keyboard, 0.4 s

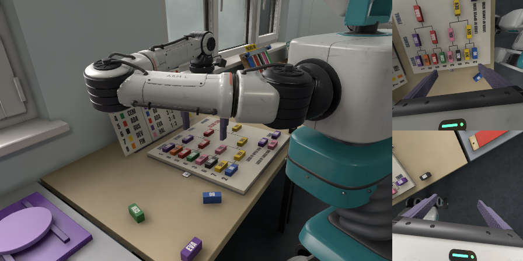R 585 314 991, 0 100 0, 95 0 30, 128. L 11 336 700, 0 100 0, 81 0 -59, 128. Base. Camera 488, -2 43 90, 100 4 0

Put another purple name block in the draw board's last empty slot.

L> a68 r22 s48
